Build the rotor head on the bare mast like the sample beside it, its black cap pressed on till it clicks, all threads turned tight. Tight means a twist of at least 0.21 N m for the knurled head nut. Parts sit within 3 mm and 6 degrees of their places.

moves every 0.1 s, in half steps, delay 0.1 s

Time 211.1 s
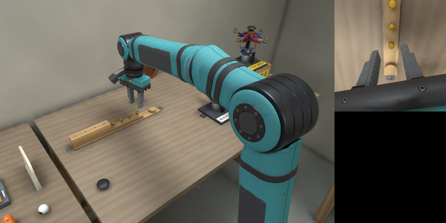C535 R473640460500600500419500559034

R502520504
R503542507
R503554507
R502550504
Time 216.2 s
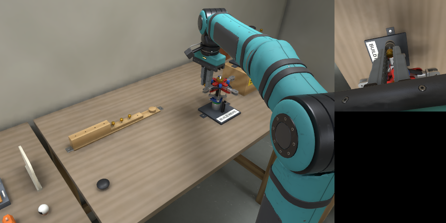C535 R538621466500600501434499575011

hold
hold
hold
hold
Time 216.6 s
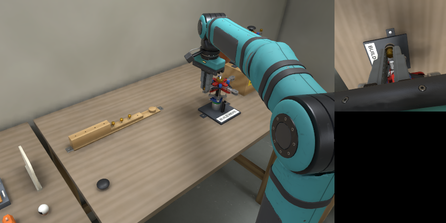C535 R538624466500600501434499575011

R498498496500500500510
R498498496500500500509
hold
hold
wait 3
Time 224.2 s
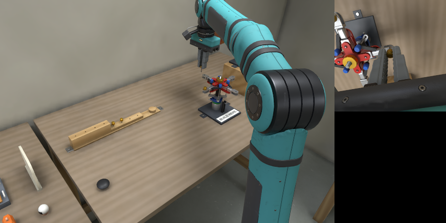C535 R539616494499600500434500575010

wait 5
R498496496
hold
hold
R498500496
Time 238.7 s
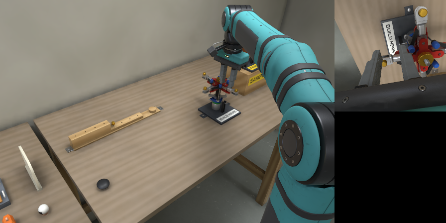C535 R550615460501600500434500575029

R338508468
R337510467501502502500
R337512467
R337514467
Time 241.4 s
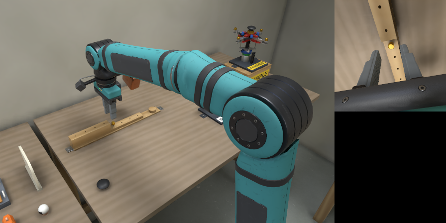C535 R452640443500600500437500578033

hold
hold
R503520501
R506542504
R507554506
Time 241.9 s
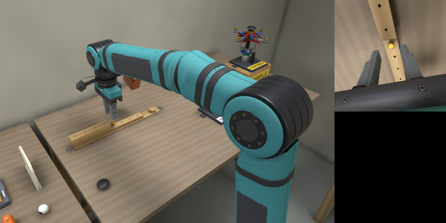C535 R452642443500600500437500578033

R504550505
R503534501
R502522499
R502510499
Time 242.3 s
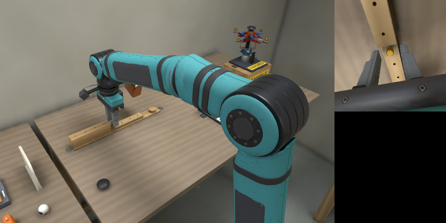C535 R453649444500600500437500578033

hold
hold
R501498497500500500467
hold
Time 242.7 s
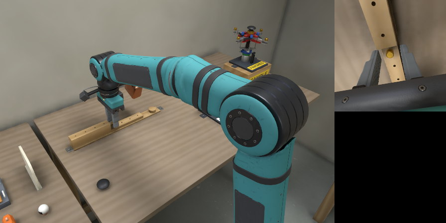C535 R453650444500600500437500578027

hold
hold
hold
hold
R502478499
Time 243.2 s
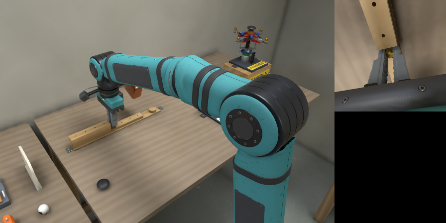C535 R453650443500600500437500578010

R502456499
R502422499
R504400500
R515388504500502500500
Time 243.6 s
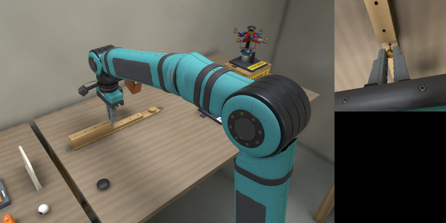C535 R453641444500600500437500578010

R528388509500504500500
R545398517500506500500
R559408524500508500500
R578422530500510500500
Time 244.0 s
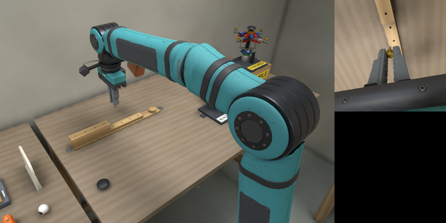C535 R459624446500600500439500579010

R594432538500512500500
R613444545500514500500
R627458552500516500500
R638472556499518498500
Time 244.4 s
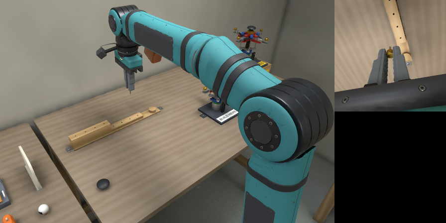C535 R475614453499600500445500584010

R648482560499520498500
R654488562501520497500
R656490563502522499500
R656492563502520499500
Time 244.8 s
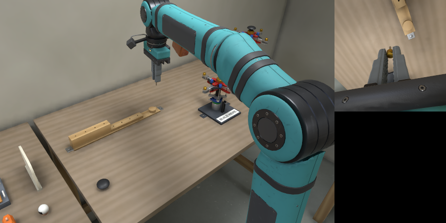C535 R499612463499600500455500589010

R656492563502522499500
R656494563501520497500
R657494564501520497500
R656494563501520497500
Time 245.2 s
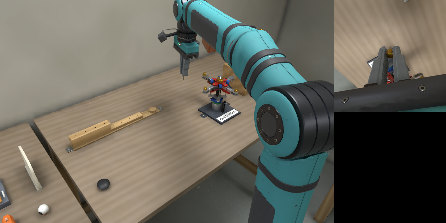C535 R524611473499600500465500594010

R656494563501520497500
R656496563501520497500
R654500564499518498500
R649508562500514500500
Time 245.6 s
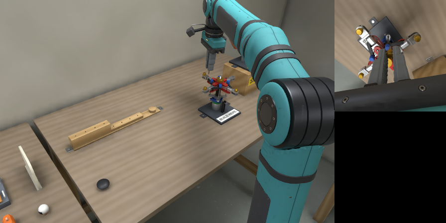C535 R549611484500600500476500597010

R637516554500510500500
R607526541
R572532527
R537526514
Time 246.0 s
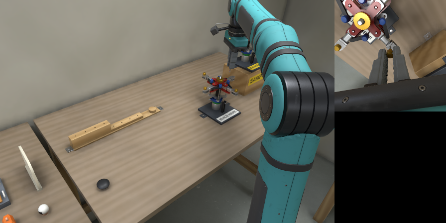C535 R568614491499600500480500598010

hold
R504504500
hold
hold
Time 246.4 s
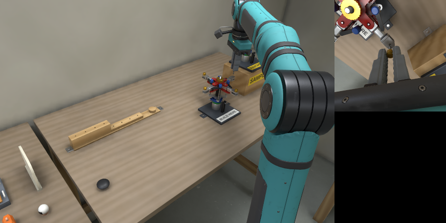C535 R570616492500600500480500598010

hold
hold
hold
R498496495
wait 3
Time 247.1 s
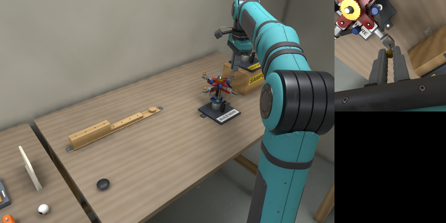C535 R569616492500600500480500598010

hold
R501510497
R501520497501500497500
R501530497
R499530498
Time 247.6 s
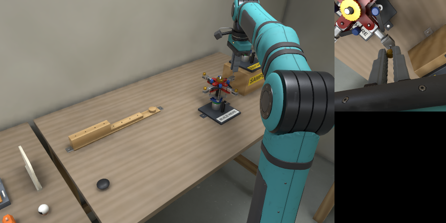C535 R569619492500600500480500598010

R499526498
R500520496
R500512496
hold
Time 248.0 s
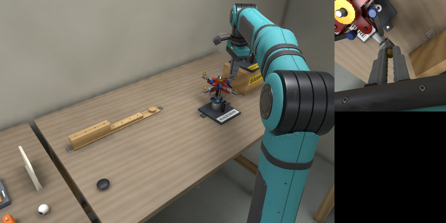C535 R569623492501600500480500598010

hold
hold
R499498498500500500510
hold
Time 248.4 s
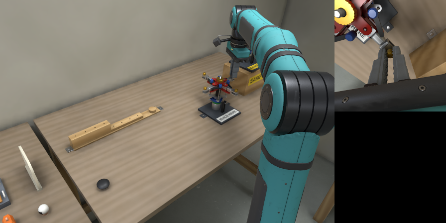C535 R569624492501600500480500598016

hold
hold
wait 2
R498474495
R492452488500500500506
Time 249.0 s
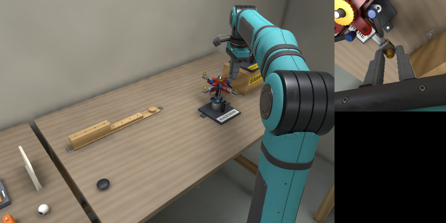C535 R569624492501600500480500598020

R472434467
R446436444500498500510
R414452414
R394470393500496500506
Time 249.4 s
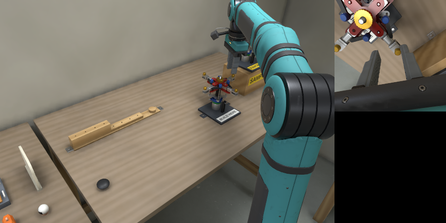C535 R562614485501600500479500598034

R383486378500494500500
R377494371501492502507
R376496372501492502500
R375498370499492503507
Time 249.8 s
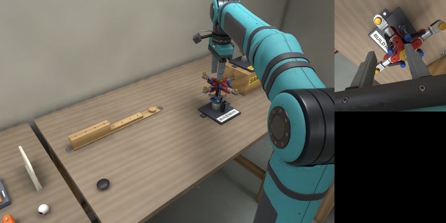C535 R543613466501600501476500597047

R375498370498492501500
R375498370498492501506
R373498371498492501500
R373498371499490503500
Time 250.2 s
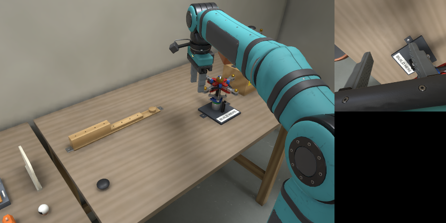C535 R523612446501600500472500596060

R373498371499490503500
R375498370499490503500
R376498372499492503500
R376498372498492501500
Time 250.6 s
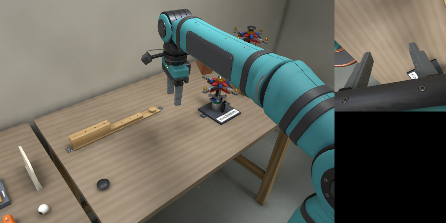C535 R503612425501600500467500594060

R374498373498492501500
R374498373499490503500
R373498371499490503500
R376500374499490503500
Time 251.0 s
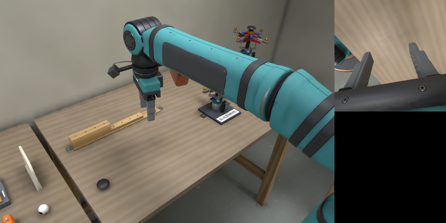C535 R483612405501600501462500593060

R385502383498492501500
R397508395498492501500
R413522410
R426542424499494503500
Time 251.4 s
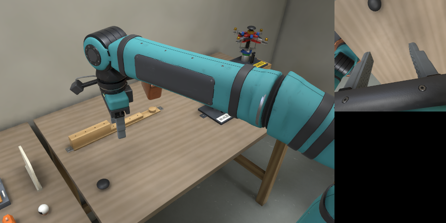C535 R465614388501600501458500591060

R439570440
R452594452499496503500
R464618464
R475630474498498501500
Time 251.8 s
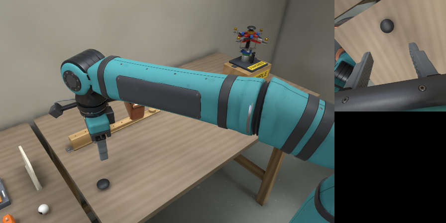C535 R456627379500600501456500590060

R488618483
R496594491
R500556496
hold
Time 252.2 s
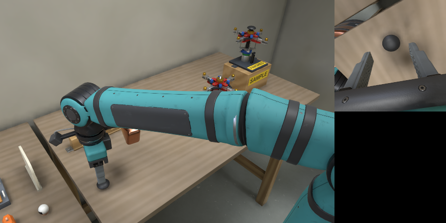C535 R455644377500600500456500590060

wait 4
R503498501
R503498503
hold
hold
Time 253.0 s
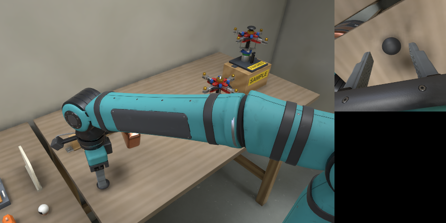C535 R455645377500600500456500590060

hold
R507520501
R510542502
R510556502
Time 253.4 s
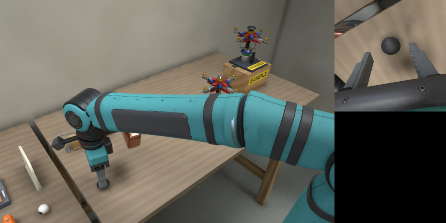C535 R455648378500600500456500590060

R505550502
R504536500
R503522501
hold
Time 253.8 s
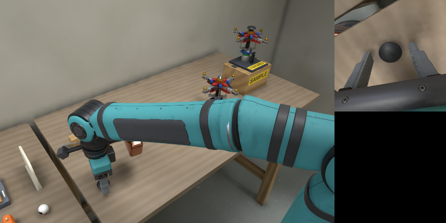C535 R456655378500600500456500590060

R502504499
hold
R502498499500498500460
R502498499500498500460
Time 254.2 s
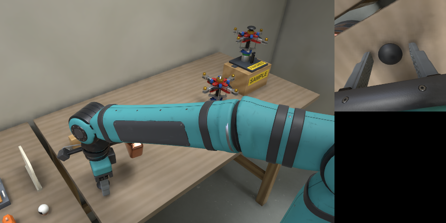C535 R456656378500600500456500590054

R502498499500500500460
R502498499500500500463
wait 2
R502468499
R503438503
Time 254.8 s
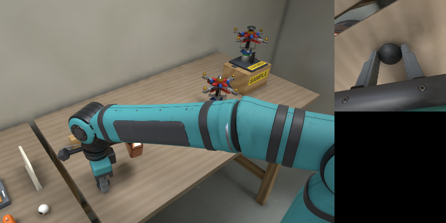C535 R456656378500600500455500590036

R510408508501498502500
R518396516500496500500
R530396528500492500500
R540400539500488500500
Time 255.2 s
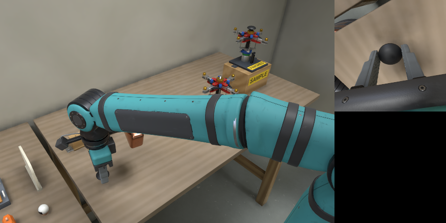C535 R457642380500600500454500589036

R555412554500482500500
R568422568500476500500
R584432583502472499500
R594442595502468499500
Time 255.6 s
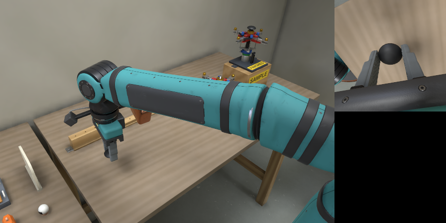C535 R466628388500600499445500584036

R606454606502464499500
R612466614502462499500
R618474618502460499500
R619478621502460499500
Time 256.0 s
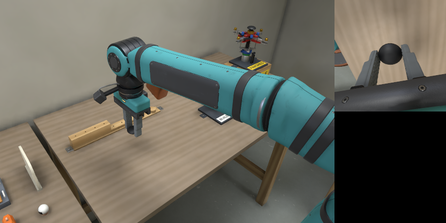C535 R482621405499600499430500571036

R621480621502460499500
R620478623501460497500
R622478622501460497500
R622478622501460497500
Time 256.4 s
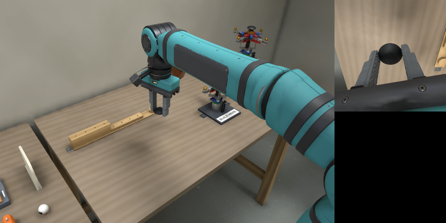C535 R501618425499600499416500554036

R621480621502460499500
R619480621502460499500
R619480621502460499500
R620480623502460499500
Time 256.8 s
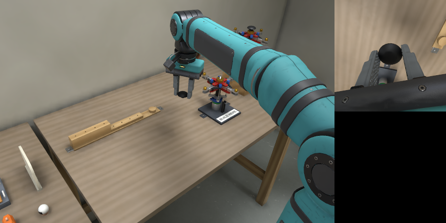C535 R520614444499600499406500534036

R622482622502464499500
R621484621502468499500
R615488617501476497500
R606494607501482497500
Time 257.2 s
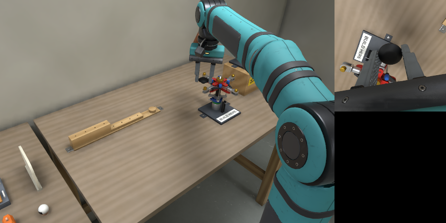C535 R539612464499600499401499515036

R586504586
R561512562
R535510533502498499500
R516506515
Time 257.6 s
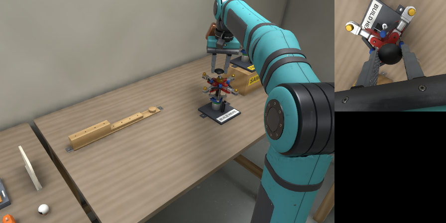C535 R553612478500600499400500509036

hold
hold
hold
hold
hold
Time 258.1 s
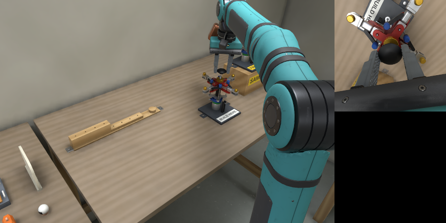C535 R554613479500600500400500508036

R498496495
hold
hold
R498498496
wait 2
R499504498
R499512498
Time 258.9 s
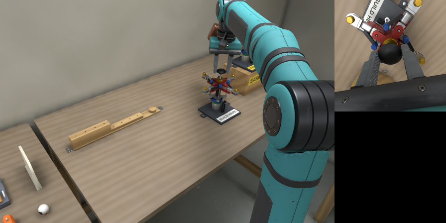C535 R554613479500600500400500508036

R499520498
R500522496
R500524496
R498524496
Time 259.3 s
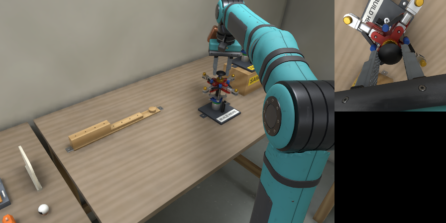C535 R554616479500600500400500508036

R499522498
R499524498
R499526498
hold
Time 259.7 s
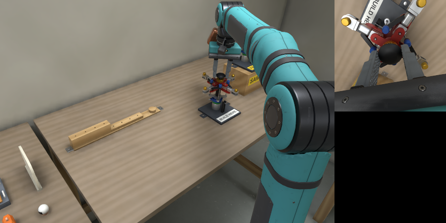C535 R554618479501600501400500508036

hold
hold
R499518498
R499510498
R499502498
R499494498
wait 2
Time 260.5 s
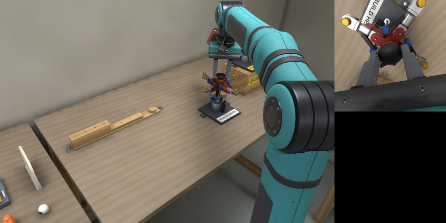C535 R554618479501600500400501508036

hold
R499494498502500499511
hold
hold
hold
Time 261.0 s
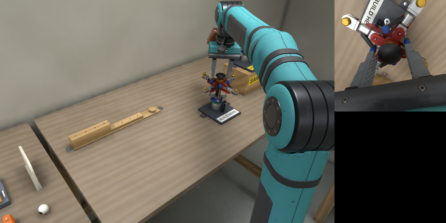C535 R554617479501600500400501508047

R500496496
hold
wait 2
R499476498500500500506
R500452496500500500540
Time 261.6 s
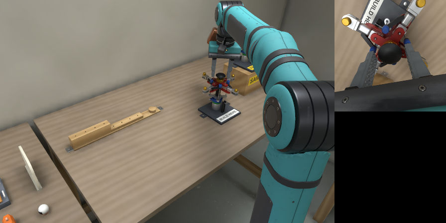C535 R554617479501600500400501508053

R500420491500500500537
R502402479
R504402461
R506416442
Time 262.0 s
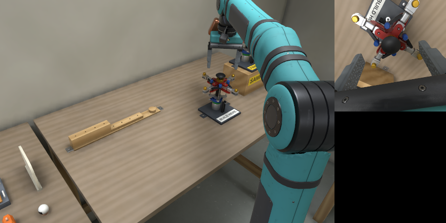C535 R554603477501600500400501508090

R507442433
R507464438
R505482458
R503492477
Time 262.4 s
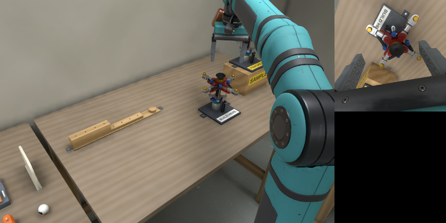C535 R555596467501600501400501508090

hold
hold
hold
hold
